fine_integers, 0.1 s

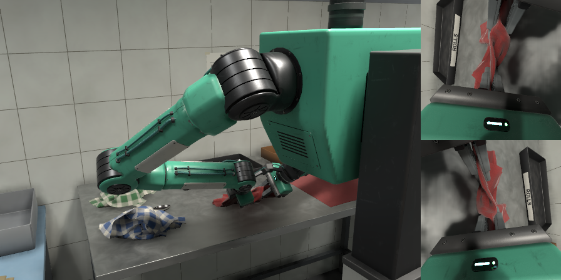R 445 -72 32, 64 34 -69, 75 -6 66, 15. L 448 12 32, 62 -35 -70, -74 2 -67, 6. Base. Camera -508 642 567, 85 -46 -27, -48 -87 -3
44497,-7152,3247,18191,19563,10815,1511,44812,1179,3183,-17272,20362,-10609,598,0,0,0

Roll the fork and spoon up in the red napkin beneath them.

44457,-7203,3298,18133,19665,10835,3411,44832,1220,3205,-17131,20450,-10566,2598,-1,0,0
